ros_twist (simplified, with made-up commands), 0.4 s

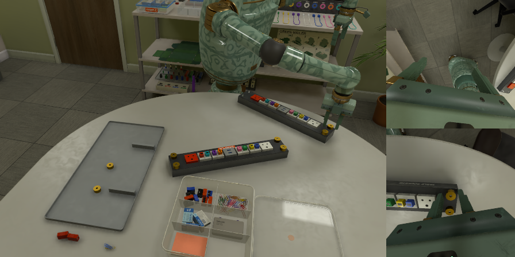R 628 -155 54, 0 0 -100, 97 24 0, 35. L 435 293 234, 0 0 -100, 0 -100 0, 110. Base. Camera 848 -1253 763, -52 60 -61, 75 66 1

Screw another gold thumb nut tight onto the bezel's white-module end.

right_twist: {linear: {x: 0.000, y: 0.000, z: -0.001}, angular: {x: -0.01, y: 0.02, z: 1.29}}
right_gripper: {position: 0.035}
left_twist: {linear: {x: 0.000, y: 0.000, z: 0.000}, angular: {x: 0.00, y: 0.00, z: 0.00}}
left_gripper: {position: 0.110}
cmd_vel: {linear: {x: 0.000, y: 0.000}, angular: {z: 0.000}}
